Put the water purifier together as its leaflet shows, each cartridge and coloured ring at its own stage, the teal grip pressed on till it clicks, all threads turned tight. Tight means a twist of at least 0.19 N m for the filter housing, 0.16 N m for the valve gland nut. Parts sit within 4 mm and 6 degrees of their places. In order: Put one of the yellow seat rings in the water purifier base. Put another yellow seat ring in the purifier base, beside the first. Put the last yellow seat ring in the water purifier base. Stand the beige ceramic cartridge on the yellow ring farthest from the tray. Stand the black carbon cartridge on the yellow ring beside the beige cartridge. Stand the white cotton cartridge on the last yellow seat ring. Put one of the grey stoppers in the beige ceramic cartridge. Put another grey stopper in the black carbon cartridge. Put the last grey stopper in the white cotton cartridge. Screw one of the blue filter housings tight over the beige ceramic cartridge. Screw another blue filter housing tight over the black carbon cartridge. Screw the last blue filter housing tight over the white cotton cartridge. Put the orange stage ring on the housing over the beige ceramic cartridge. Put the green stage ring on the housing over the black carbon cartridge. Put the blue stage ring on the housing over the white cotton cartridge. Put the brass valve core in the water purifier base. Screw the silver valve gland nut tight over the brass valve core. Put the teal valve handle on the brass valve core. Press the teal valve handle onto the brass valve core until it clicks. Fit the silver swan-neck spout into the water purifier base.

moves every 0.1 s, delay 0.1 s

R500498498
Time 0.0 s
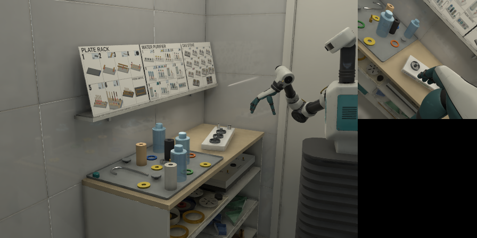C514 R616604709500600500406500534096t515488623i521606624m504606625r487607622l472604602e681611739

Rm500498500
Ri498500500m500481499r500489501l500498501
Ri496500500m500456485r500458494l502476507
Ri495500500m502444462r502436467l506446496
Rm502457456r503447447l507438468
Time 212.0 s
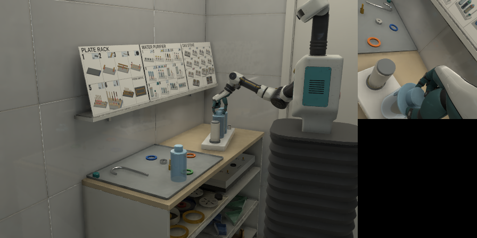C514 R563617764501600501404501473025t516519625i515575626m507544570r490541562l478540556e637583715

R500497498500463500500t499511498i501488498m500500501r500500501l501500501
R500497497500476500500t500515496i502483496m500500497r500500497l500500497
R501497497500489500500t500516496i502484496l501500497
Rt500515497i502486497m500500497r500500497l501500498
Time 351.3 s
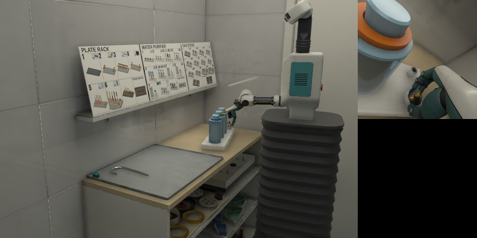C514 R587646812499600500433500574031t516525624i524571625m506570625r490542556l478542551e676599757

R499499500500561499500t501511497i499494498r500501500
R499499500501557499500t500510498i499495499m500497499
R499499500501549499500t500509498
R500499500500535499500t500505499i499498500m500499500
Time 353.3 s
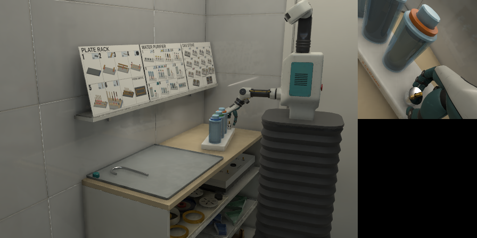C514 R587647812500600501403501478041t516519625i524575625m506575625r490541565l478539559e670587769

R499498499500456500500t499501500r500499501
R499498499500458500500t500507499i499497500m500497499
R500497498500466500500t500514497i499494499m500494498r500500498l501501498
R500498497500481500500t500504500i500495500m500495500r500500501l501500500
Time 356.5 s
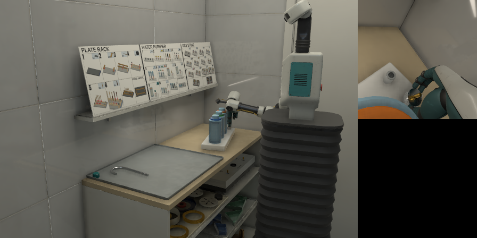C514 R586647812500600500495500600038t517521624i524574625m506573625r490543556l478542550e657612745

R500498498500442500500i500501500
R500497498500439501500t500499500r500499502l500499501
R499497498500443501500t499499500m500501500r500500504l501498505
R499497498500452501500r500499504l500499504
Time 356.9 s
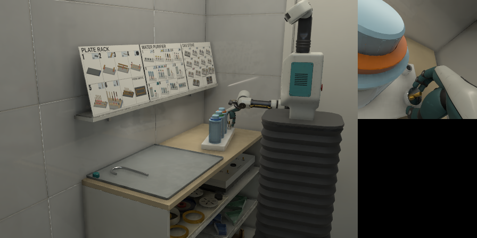C514 R587647812501600500426501567040t517520625i524575625m506573625r490543558l478541552e677597758

R499497499500458501500r500497504l501498504
R499498499500461501500t499500500r500497504l500499505
R499498500500462501500r500499504
R499498499499462500500r500500504
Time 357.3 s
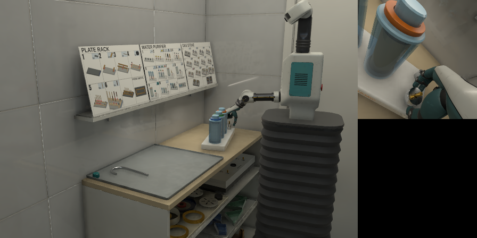C514 R587647812500600501402500518040t515519625i524575625m506574625r490540563l478539558e678587766

R500497500499462500500i500499500r500500502
R499497499499460501500r500500502
R499497499500458501500
R499498498500456500500t500505500i500495500m500496500l501500501
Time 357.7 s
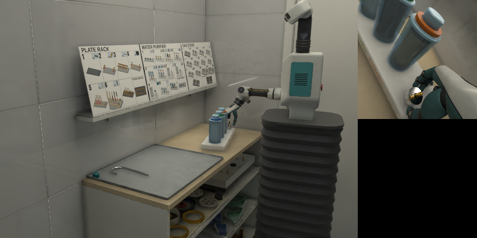C514 R587647812500600500406500465040t515519625i524574625m506574625r490540566l478539559e665588769

R500498499500457500500i500495500
R499498498500465500500t500502500i500498500m501500500
R500498498500480500500t500503499i499499499m500500499r500500499l500500499
Rt501510498i499495499m500496499r500500497l500500498
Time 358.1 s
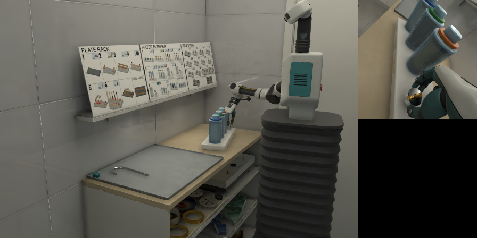C514 R586647812499600500433499426035t515522625i524572625m506573625r490540566l479539560e646589768

Rt501518495i499492498m500492498l500500497
R502497498t501513497i499493499m500495499r500500497l501500497
Ri499492498m500494498r500500497
Rr500500497l501501498
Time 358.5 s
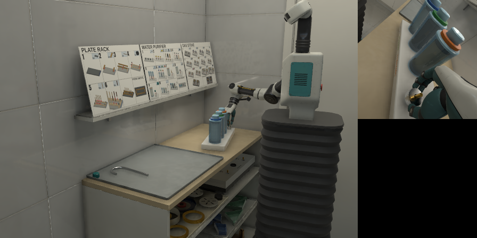C514 R586647812499600500433499426031t514525624i523571625m506571625r490540562l479539556e646589768

Rr500500497l501501498
R501498499501512500500r500500497l500500498
R501498499501527500500l500500498
R502498498500538500500t502513497i499492499m500494499r500501497l500500498
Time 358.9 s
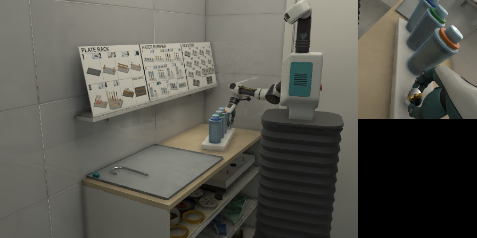C514 R586647812500600501422500438031t515525624i524571625m506571624r490540559l479540554e653590768

R501498499500542500500t502515496i499491498m500493498l500501498
R501498499500544500500t503517496i499490498m500491498
R501498498500542501500t503517496i499489498m499490497r499501499l500501499
R501498498500540501500l500501499
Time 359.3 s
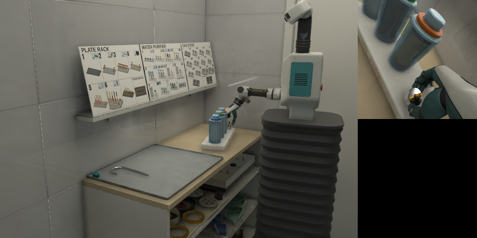C514 R587647812501600500401501490030t515526624i524571625m506571625r490541557l479541552e673587768

R500499498500538501500r500501499
R500499498500539501500t503515496r500501499
R500498499500539501500t503513497i498490498m501492498r500502499
R500499499501539500500t503511497i498492498m501494498
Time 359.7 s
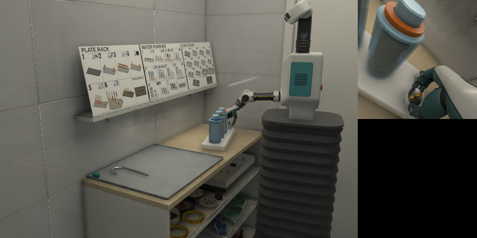C514 R587647812500600499409500541030t515526624i525571626m505570625r490542556l478541551e679590764

R499499499501545500500t503509498i498493498
R499499498500552500500t502508498m500496498
R500499499500557500500t502509498m500496499
R500499499500560499500t502513497i499491498m500495498
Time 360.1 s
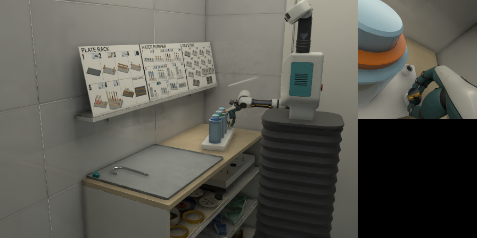C514 R587647812499600499454500589030t515525624i524571625m506569624r490543556l478541551e670605752

R499499499501555499500t502517496i499490498m500494498
R499499499501547499500t502516496i499491498
R499499499500532499500t501507499i499496500m500498500
R500499499500515499500t501499500i500501500m500501500
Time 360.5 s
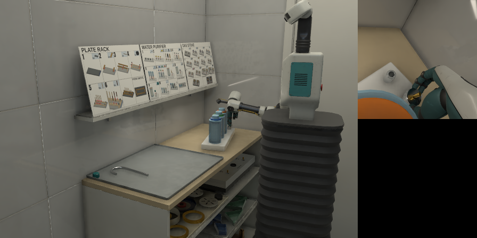C514 R587647812499600500515500599029t514525624i524570625m506569624r490543556l478541551e650613743

R500499499500494499500t502497500i500503500m500503500
R500499499500476499500t502497500i500504500m500504500
R500499499500459500500
R501498499500448500500i500501500
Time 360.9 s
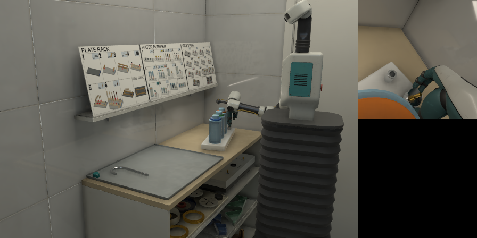C514 R586647812500600500489500599037t516521624i524573625m506572624r490543556l478541551e658611746

R501498498500442501500
R500498498500440501500
R500497498500446501500t500499500r500499502l501498502
R499497499500454501500
